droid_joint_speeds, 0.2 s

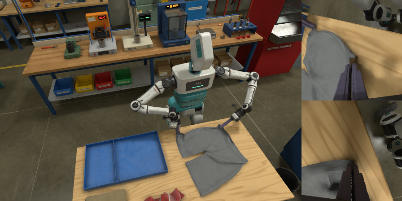R joints 36 69 -68 141 -128 71 16, 292 -198 17, 16 20 -97, -81 59 -1, 3. L joints 58 73 -86 111 119 -46 -142, 362 178 46, -1 -71 -70, -42 64 -65, 4. Torso joints 396. Base. Camera 1170 -635 1386, -69 16 -70, 27 96 -4

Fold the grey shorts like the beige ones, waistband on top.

[-0.01, 0.00, -0.01, 0.00, -0.02, -0.01, 0.00, 1.00, 0.00, 0.00, 0.00, 0.00, 0.00, 0.00, 0.00, 0.98, 0.000, 0.000, 0.000, 0.00]
